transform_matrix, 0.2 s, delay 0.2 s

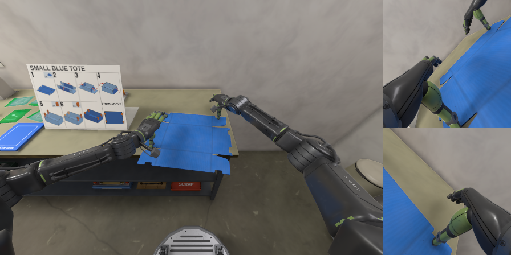R 722 -134 37, 36 11 -93, 88 27 38, 96, tips 15 -13 123, 21 106 124, 4 106 125, -13 107 122, -28 104 102. L 542 155 36, 50 -10 -86, -79 36 -50, 96, tips 14 37 105, 21 -130 107, 4 -130 108, -13 -131 104, -30 -124 85. Base. Head 0 46. Camera 103 1 519, 70 0 -72, 0 -100 0
right matrix: -0.297 0.885 0.359 0.722 0.955 0.275 0.112 -0.134 0.000 0.376 -0.927 0.037; gripper: 0.096; thumb: 0.015 -0.013 0.123; index: 0.021 0.106 0.124; middle: 0.004 0.106 0.125; ring: -0.013 0.107 0.122; little: -0.028 0.104 0.102
left matrix: -0.357 -0.788 0.502 0.542 -0.928 0.359 -0.097 0.155 -0.104 -0.500 -0.860 0.036; gripper: 0.096; thumb: 0.014 0.037 0.105; index: 0.021 -0.130 0.107; middle: 0.004 -0.130 0.108; ring: -0.013 -0.131 0.104; little: -0.030 -0.124 0.085
base: 0.000 0.000 0.000
head: -0.001 0.800

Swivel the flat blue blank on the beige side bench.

right matrix: -0.297 0.883 0.363 0.723 0.955 0.275 0.112 -0.134 -0.001 0.380 -0.925 0.059; thumb: 0.015 -0.012 0.123
left matrix: -0.375 -0.796 0.475 0.504 -0.923 0.368 -0.112 0.129 -0.086 -0.480 -0.873 0.051; thumb: 0.015 0.039 0.103; little: -0.031 -0.125 0.083
